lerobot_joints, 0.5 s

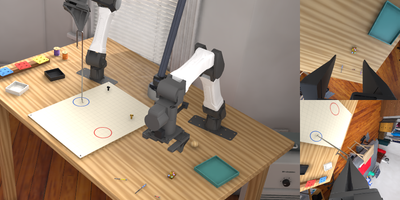R joints 11 -27 82 83 91 75, 270 -219 334, 67 11 -74, 65 40 65, 1. L joints 2 26 73 82 91 -3, 399 297 110, -2 2 -100, 8 100 2, 75. Camera 1566 871 1131, -72 -42 -55, -55 83 8
{"right_j1.pos": 11.1, "right_j2.pos": -27.0, "right_j3.pos": 81.5, "right_j4.pos": 82.9, "right_j5.pos": 91.0, "right_j6.pos": 74.7, "right_grip.pos": 1, "left_j1.pos": 1.6, "left_j2.pos": 26.0, "left_j3.pos": 73.3, "left_j4.pos": 81.7, "left_j5.pos": 91.2, "left_j6.pos": -2.8, "left_grip.pos": 100}

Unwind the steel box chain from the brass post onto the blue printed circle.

{"right_j1.pos": 11.7, "right_j2.pos": -30.6, "right_j3.pos": 93.1, "right_j4.pos": 82.2, "right_j5.pos": 91.0, "right_j6.pos": 74.8, "right_grip.pos": 0, "left_j1.pos": 1.6, "left_j2.pos": 26.0, "left_j3.pos": 73.3, "left_j4.pos": 81.7, "left_j5.pos": 91.2, "left_j6.pos": -2.8, "left_grip.pos": 100}
